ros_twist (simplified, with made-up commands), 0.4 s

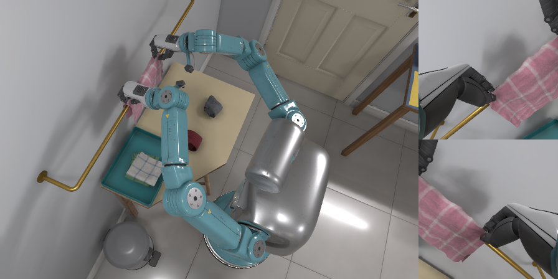R 620 -216 1281, 34 0 -94, 94 1 34, 0, tips 15 39 124, 21 52 125, 4 53 125. L 618 -15 1280, 34 0 -94, -94 -1 -34, 0, tips 15 -40 124, 22 -53 126, 4 -54 126. Base. Camera 249 414 2213, 8 -40 -91, -92 -39 10

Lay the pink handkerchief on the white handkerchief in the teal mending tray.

right_twist: {linear: {x: -0.005, y: 0.000, z: 0.012}, angular: {x: 0.00, y: 0.00, z: 0.00}}
right_gripper: {position: 0.000}
right_thumb: {thumb_x: 0.000, thumb_y: 0.003, thumb_z: -0.001}
right_index: {index_x: -0.001, index_y: -0.004, index_z: -0.003}
right_middle: {middle_x: 0.000, middle_y: -0.002, middle_z: -0.003}
left_twist: {linear: {x: -0.005, y: 0.001, z: 0.011}, angular: {x: 0.00, y: 0.00, z: 0.00}}
left_gripper: {position: 0.000}
left_thumb: {thumb_x: 0.000, thumb_y: 0.000, thumb_z: 0.000}
left_index: {index_x: 0.000, index_y: 0.003, index_z: 0.000}
left_middle: {middle_x: 0.000, middle_y: 0.000, middle_z: 0.000}
cmd_vel: {linear: {x: 0.000, y: 0.000}, angular: {z: 0.000}}
